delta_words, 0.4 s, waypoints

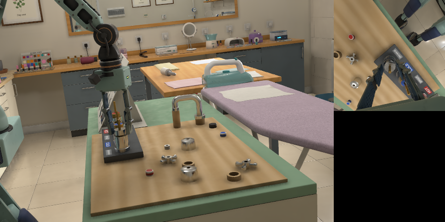R -179 328 1173, 1 100 0, -97 1 26, 45. Base. Camera 436, -2 24 97, 99 10 0

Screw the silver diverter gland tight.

R ccw 49 B500500500
